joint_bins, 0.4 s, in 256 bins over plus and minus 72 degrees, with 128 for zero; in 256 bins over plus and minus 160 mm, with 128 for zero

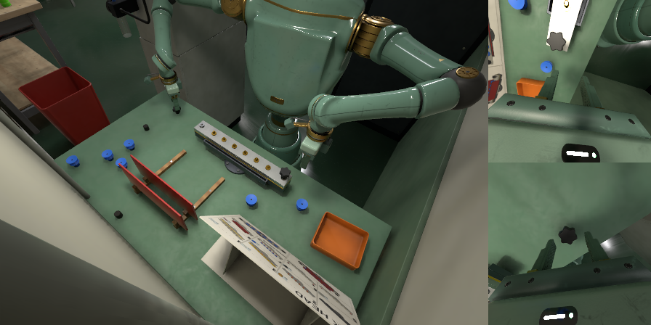R joints 35 90 -65 121 90 -72 -87, 290 -433 905, 0 0 -100, -60 -80 0, 56. L joints 107 50 -113 120 -116 89 -52, 398 214 1030, 0 0 -100, -100 8 0, 42. Torso joints 398. Base. Camera 910 245 1657, -52 -26 -81, -48 88 2

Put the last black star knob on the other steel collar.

126 123 126 123 122 130 122 130 128 128 128 128 128 128 128 98 128 128 128 128
